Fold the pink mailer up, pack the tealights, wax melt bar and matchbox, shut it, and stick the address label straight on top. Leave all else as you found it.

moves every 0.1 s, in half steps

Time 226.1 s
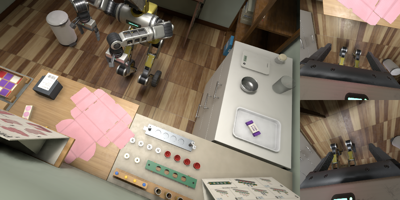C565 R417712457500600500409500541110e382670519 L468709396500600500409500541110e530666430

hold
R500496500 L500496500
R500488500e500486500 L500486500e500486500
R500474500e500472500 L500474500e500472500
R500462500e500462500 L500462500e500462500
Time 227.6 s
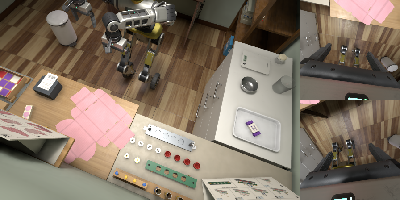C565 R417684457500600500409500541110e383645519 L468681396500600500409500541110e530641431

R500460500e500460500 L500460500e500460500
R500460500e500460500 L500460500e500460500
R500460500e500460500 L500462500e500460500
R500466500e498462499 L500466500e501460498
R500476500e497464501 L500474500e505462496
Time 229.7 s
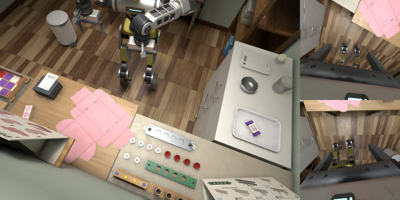C565 R436673424500600500401500512110e384632476 L504670381500600500401500512110e551628432

L503500499 B523502579
B523502581
B524502582
B524502582
B523502580
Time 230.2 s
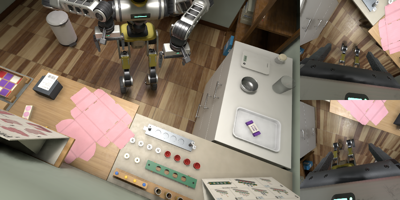C565 R464673398500600500402500481110e398632433 L542671377500600500402500481110e571628440

B522501577
B521501573
B520501568
B518501562
B516501554
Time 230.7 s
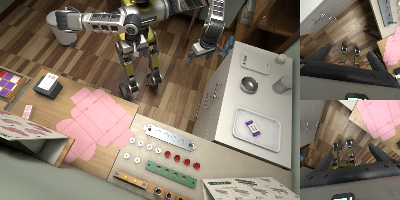C565 R493673384500600500410500457110e421632400 L573671384500600500410500457110e586628452

L497498501 B513501546
B511501537
B508500528
R498500499 L498500499 B505500517
R496500500 L497500498
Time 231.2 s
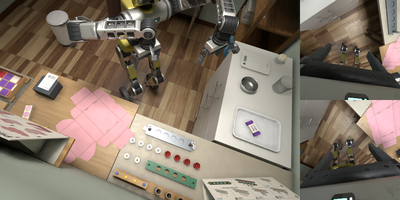C565 R506673380500600500415500447110e435632386 L586671388500600500415500448110e592628459

B506500494
B515499480
B527499464
L500504493 B537499450
B546498439
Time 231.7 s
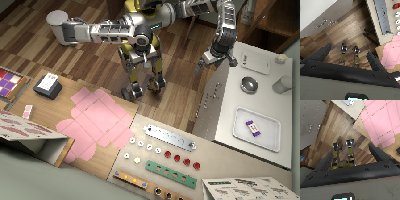C565 R500673369500600500409500458110e431632384 L580670368500600500409500458110e594628441

R498500499 B551497432
B554496428
L498500499 B553496428
B550497432
B544498440
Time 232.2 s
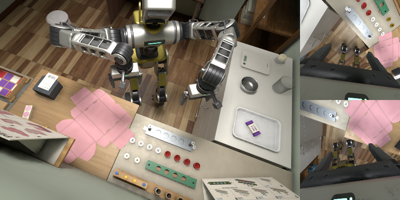C565 R482673347500600500402500483110e420632379 L559671325500600500401500483110e592628393

B536498451
B526499465
L501498503 B514499480
B504500491
R503498502 L504498505 B499500491
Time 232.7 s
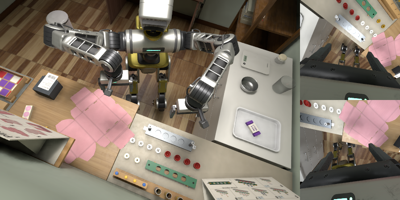C565 R474673341500600500400500492110e414632378 L549671312500600500400500492110e587628372

B499500481
L498500499 B500500468
R496502500 B501500457
B501500447
B500500439
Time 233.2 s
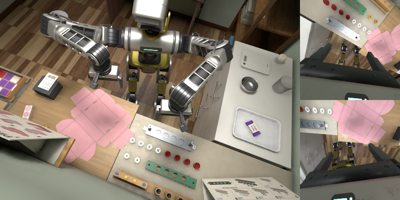C565 R461673348500600500400500507110e408632391 L530670308500600500400500507110e578628363

L498500499 B500500432
B500500426
B500500422
L499500502 B500500421
R499500502 B500500421
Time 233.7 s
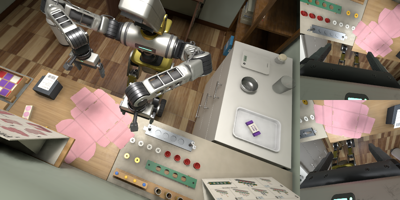C565 R439673366500600500406500534110e401632422 L494671308500600500406500535110e556628348

B500500422
B500500425
B500500431
B500500438
L501500498 B500500445
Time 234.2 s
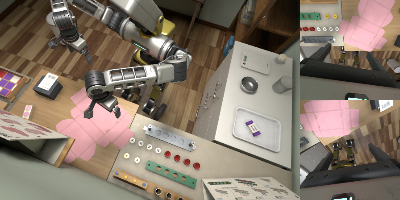C565 R424673388500600500418500557110e401632453 L463670318500600500418500558110e532628340

R501500498 B500500454
L501500498 B500500465
B500500477
L503500499 B500500488
R502500497 L504500498
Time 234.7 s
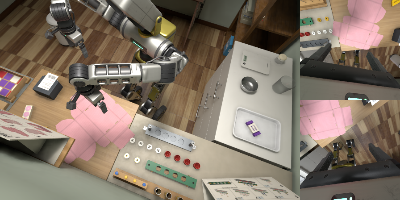C565 R420673396500600500424500565110e404632465 L452670323500600500424500565110e521628339

hold
hold
hold
R498506496500500500460 L499506497500500500460
R488534478498500499460 L500540486502500501460
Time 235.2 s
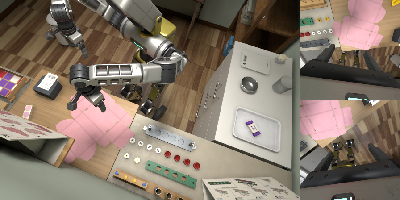C565 R420674395500600500424500565093e404632465 L452672322500600500424500565075e522628338

R477564457498500499460 L498576473503500502460
R472580447499500497468 L498594466502502504476
R473580445498502496500e485522460 L498594466502502504500e508534469
R472578447e488522459 L500592467e503534473
R472580447497500498500e487526456 L500594467502500504500e501540472
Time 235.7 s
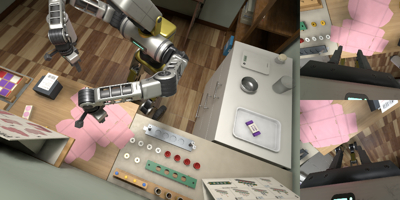C565 R413695381503600498425503566045e400638455 L452696314498600502425497566046e523637330

R471580446497500498500 L501596465e504552467
R472578444497502498500 L501594465502502504500e503560466
R472576444497502498500 L501590465502502504500
R470576443497502498500 L502590463502500504500
R471574441497500498500 L502592463502500504500
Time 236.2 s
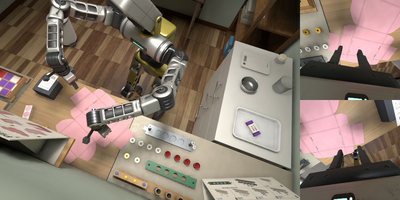C565 R405716366505600496426506566045e398648441 L453721304494600505426492566046e524652322

R470574438497500498500 L502594463503500502500
R470574438497502498500 L501594465502502504500
R471576441497502498500 L498594470502502504500
R474578448497500498500e513552446 L495596478502500504500
R477582454495500497500e514552452 L492590486
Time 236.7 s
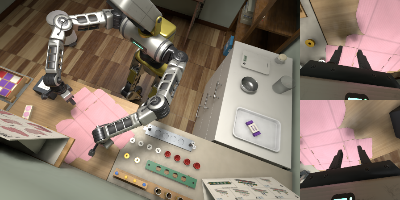C565 R398737351508599494426510566045e400662425 L452747296492599508426488567046e520668320

R481590467e512560463 L495556492e490544501
R486588481497502498500e507560474 L497520498e497520501
R494556491
R497518498
L502498501
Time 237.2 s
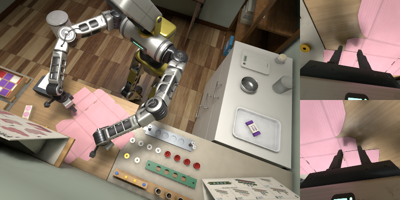C565 R395752347509599492427512567045e402673419 L452752296491599508426488567046e519674320

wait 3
R500500500
hold
hold
R489530510 L496530502502502501500
R481558519 L495558504
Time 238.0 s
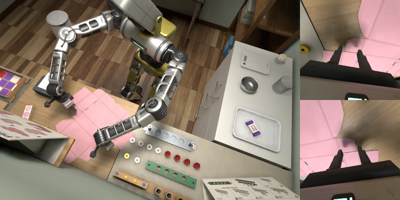C565 R394755349509599492427512567045e402674419 L451755296491599508427488567046e518675320

R485556516 L497556505
R495530504 L495530504
R504510498 L489510510
R506504494 L482504517
R512504489 L477504521500500500500
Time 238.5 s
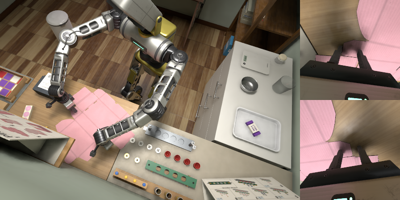C565 R393761350508599492427511567046e401679419 L449761298491599508427488567047e515680321

R517504485 L478504519
R519504486 L483504515
R515504488 L488502511
R514498490496500495500 L489496510504500505500
R514490490492498490500 L489490510508500510500
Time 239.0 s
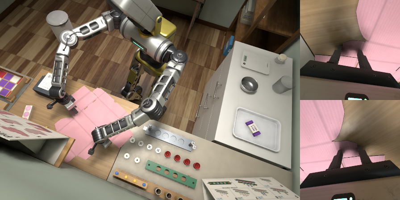C565 R394761348509599492427512568047e402679418 L447761300491599508426488567048e513680322

R514482490485498483500 L489480510514500516500
R514474490478498479500 L491474511519502522500
R516470489477500476500 L488470511523502524500
R519466486477500476500 L486466515523500524500
R527462479482498479500 L479462522519500519500
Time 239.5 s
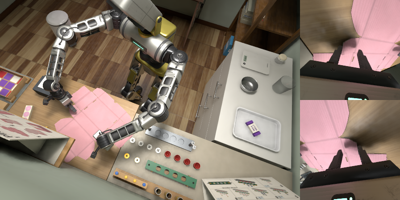C565 R395753347524594477431534564047e397679426 L446753301475594522430467563048e521680319

R535462470486498484500 L471464531514500516500
R548472457490498489500 L456472543510502511500
R558488449 L445488553
R563512445e523504456 L440512557
R558538449 L446538551
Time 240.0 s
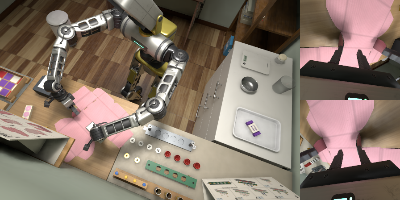C565 R406744337528592472432540562044e400676422 L435744311470592526433460562044e518677320

R546558461 L458556540
R533568474 L471568527
R526534474496500495500 L473536523502500504500
R519524486 L485524516502500504500
R510520492 L493520507
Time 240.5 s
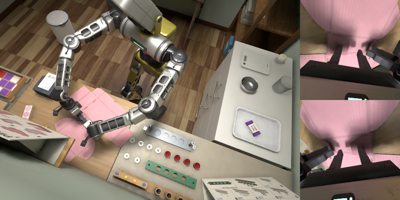C565 R413756331531591472433542561046e405683415 L428756317470591528433459562046e510684324

R504504500498500499500 L500504504
R511468524 L524468511e537462479
R517440551499500502500 L549440520e564436463
R523450579506500506500 L576448529496500495500
R526476597511500512500 L594478534490500489500
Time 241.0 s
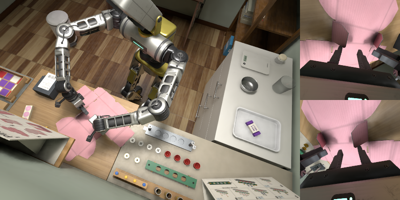C565 R417747344528592474432539562045e398674424 L440747322471592526432461562046e521674319

R522500607515500514500e477446559 L606500532486500484500
R518506609515500514500e484448554 L609506527486500484500
R515512611516500515500 L610512525486500484500e558458494
R512516612516500515500e487474551 L609516522487500483500e559470497
R514528608516500515500e483508553 L606526523486500481500e559502493
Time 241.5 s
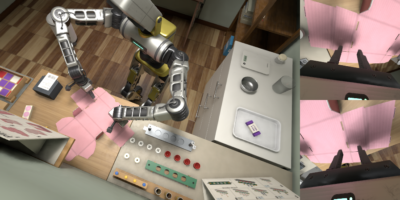C565 R421750373514598486428520566045e394662439 L469750329485598513427480566046e540663315

R514534597515500514500e484524544 L595534522486502484500e552524493
R510524559511500509500e491514525 L557526515492502490500
L520510506
hold
R500500500500498500500
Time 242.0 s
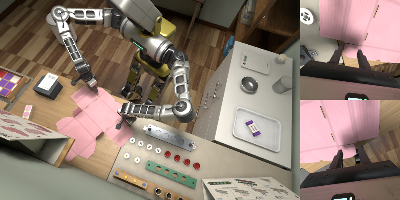C565 R423754383509599492427512567045e392665445 L479754332491599508427488567046e547666315

hold
hold
hold
R512522510 L511522509
R521542518500502500500e493538503 L520540517e512534496
